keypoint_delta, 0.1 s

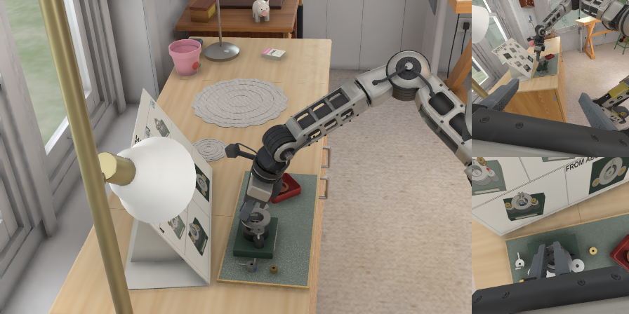R -30 920 1076, -39 92 7, 16 -1 99, 13. L 83 763 509, -1 27 96, 89 44 -11, 110. Base. Camera 1015, -3 58 81, 100 5 0

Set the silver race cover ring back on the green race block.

R499504500502499512498499487 L500500500 B500500500
